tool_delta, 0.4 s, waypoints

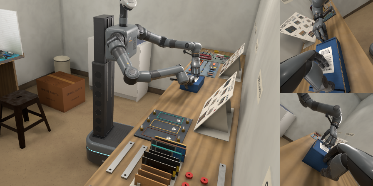R 415 697 1651, 27 87 40, 47 -49 74, 18, tips 17 28 124, 25 64 124, 6 62 123, -13 40 67. L 481 668 1838, 4 98 17, -2 -17 99, 50, tips 16 -10 124, 26 -73 124, 6 -80 124, -16 -84 121. Base. Camera 1574, 3 43 90, 100 -7 0

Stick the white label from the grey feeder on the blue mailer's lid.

R501500510502501500504t500500500i500503501m500506503r500500500 L513472502499501501508t500500500i501488501m500494501r500500500 B500500500
